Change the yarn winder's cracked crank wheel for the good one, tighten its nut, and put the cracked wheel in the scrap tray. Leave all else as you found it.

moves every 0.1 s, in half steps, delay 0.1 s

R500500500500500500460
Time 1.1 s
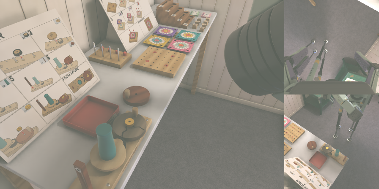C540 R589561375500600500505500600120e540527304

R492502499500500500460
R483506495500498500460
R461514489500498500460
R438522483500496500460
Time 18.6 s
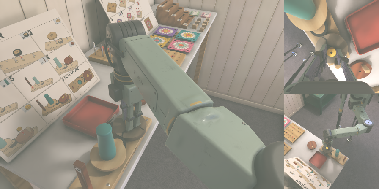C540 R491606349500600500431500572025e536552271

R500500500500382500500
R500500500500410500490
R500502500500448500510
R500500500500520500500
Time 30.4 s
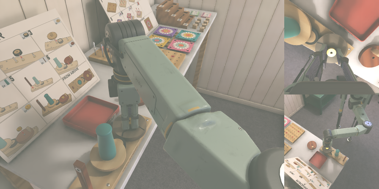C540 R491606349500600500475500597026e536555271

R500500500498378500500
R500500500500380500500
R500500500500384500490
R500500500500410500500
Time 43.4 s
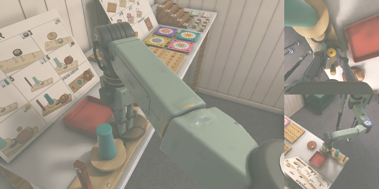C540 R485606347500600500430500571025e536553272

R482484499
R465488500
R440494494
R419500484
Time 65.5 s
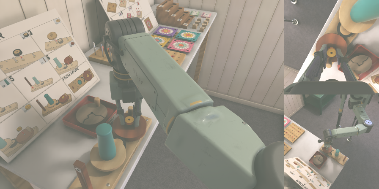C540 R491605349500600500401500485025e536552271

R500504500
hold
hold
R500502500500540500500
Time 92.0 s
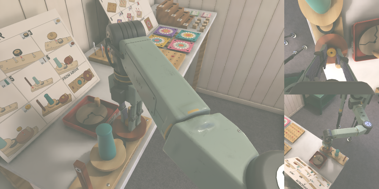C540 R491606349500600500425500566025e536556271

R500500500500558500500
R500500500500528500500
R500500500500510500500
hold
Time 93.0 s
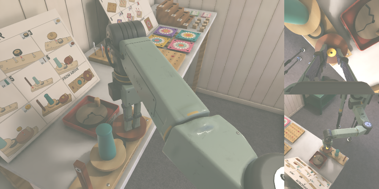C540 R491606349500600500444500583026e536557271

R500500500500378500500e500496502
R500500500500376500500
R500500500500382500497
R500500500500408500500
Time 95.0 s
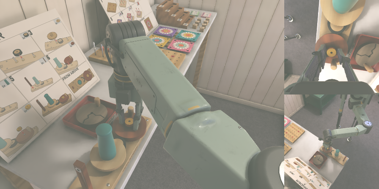C540 R491606349500600500401500512033e536554272

R500500500500448500487
R500500498500520500500
R500500500500584500500
R500500500500616500500
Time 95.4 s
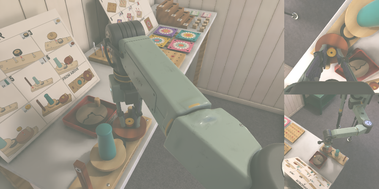C540 R491606349500600500403500477026e536554272

R500500500500620500500
R500500500500620500500
R500500500500616500500
R498500500500592500500
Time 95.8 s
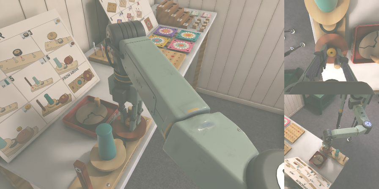C540 R491606349500600500418500557025e536556272

R498500500500550500510
R498500500500478500500
R498500500500416500506e500500500
R500500500500384500500
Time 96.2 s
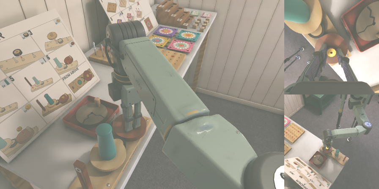C540 R491606349500600500442500582032e536557271

R500500500500378500500
R500500500500378500500
R500500500500384500497
R500500500500408500500
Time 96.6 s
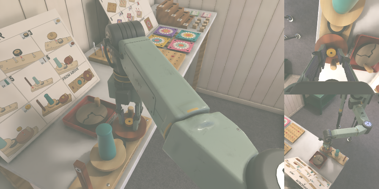C540 R490606349500600500401500511032e536555272

R500500498500450500488
R500500498500522500500
R500500500500584500500
R500500500500616500500
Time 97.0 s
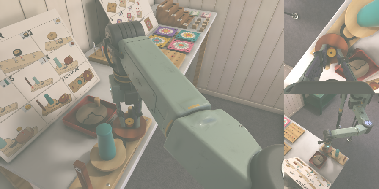C540 R491606349500600500403500477026e536554271

R500500500500622500500
R500500500500624500500
R500500500500618500490
R500500500500588500500
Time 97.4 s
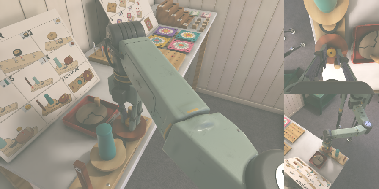C540 R491606349500600500419500558025e536556272

R500500500500556500500
R500500500500528500500
hold
hold
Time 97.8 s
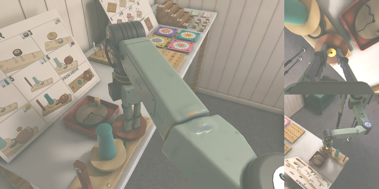C540 R491606349500600500453500588025e535557271

hold
hold
R498500500500452500510
R498500500500404500508
R500500500500380500500e500496502
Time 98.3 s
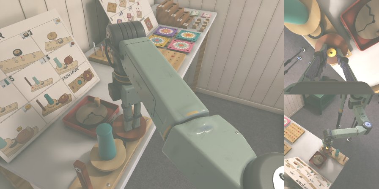C540 R491606349500600500444500583027e535557272

R500500500500378500500
R500500500500378500500
R500500498500382500496
R500498500500410500500
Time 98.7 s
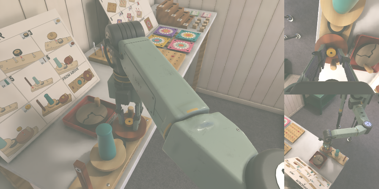C540 R490606349500600500401500511033e536555272

R500500500500452500487
R500500500500522500500
R500500500500584500500
R500500500500614500500
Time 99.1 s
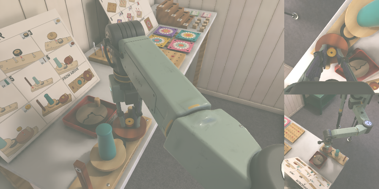C540 R491606349500600500403500478026e536554272

R500500500500622500500
R500500500500622500500
R500500500500620500500
R500500500500590500500
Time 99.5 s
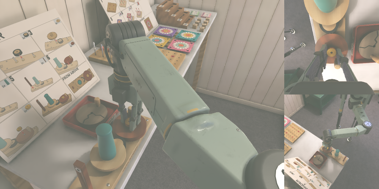C540 R491606349500600500419500558025e536556272

R498500500500552500510
R498500500500490500500
R498500500500436500507
R500500500500404500500
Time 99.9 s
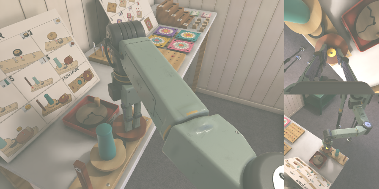C540 R490606349500600500444500583029e535557272

R500500500500396500495e500500500
R500500500500406500500
R500500500500428500488
R500500500500468500500
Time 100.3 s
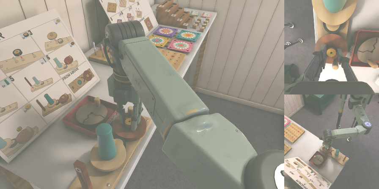C540 R490606349500600500404500529029e535556272

R500500500502504500486
R500500500502534500500
R500500500500552500500
R500500500500566500500
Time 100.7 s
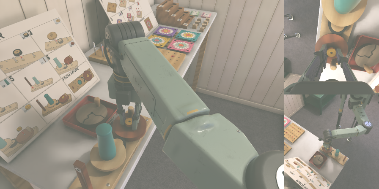C540 R491606349500600500403500524025e536556271

R500500500500572500500
R500500500500576500500
R500500500500572500500
R500500500500564500500
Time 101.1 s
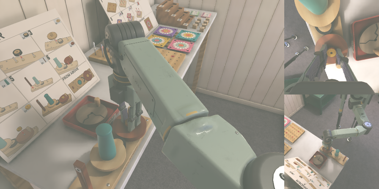C540 R491606349500600500425500567025e535557272

R500500500500550500500
R500500500500530500500
hold
hold
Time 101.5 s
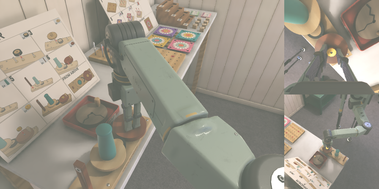C540 R491606349500600500452500588025e535558272

R498498500500502502511
R498496500
R498492500
R500486500
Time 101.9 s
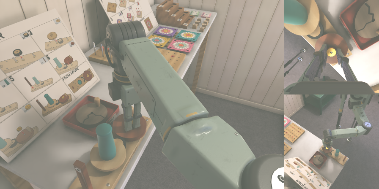C540 R491606349500600500453500589030e535558272

R502472500
R500456500500500500524
R500438500
R500424500e508440512
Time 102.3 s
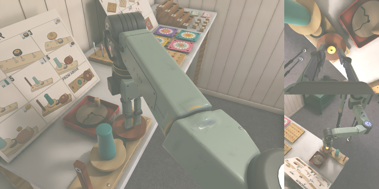C540 R491601349500600500454500589039e536555272

R500418500e512432512
R500418500
R500432500
R500454500
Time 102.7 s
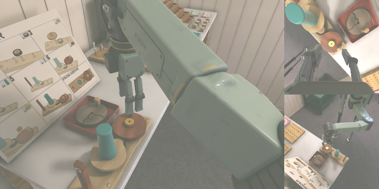C540 R491584349500600500454500589060e538543274

R500474500
hold
hold
hold
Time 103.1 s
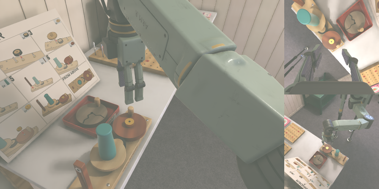C540 R491577349500600500454500589060e538540276

hold
hold
hold
hold
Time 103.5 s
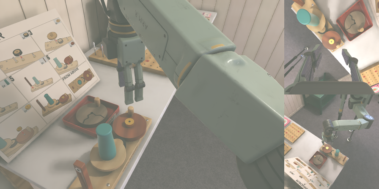C540 R491578349500600500454500589060e538540276

hold
hold
hold
hold
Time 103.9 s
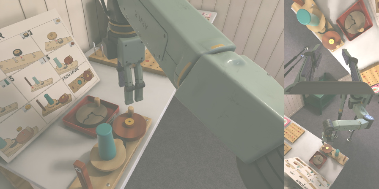C540 R491578349500600500454500589060e538540276

done
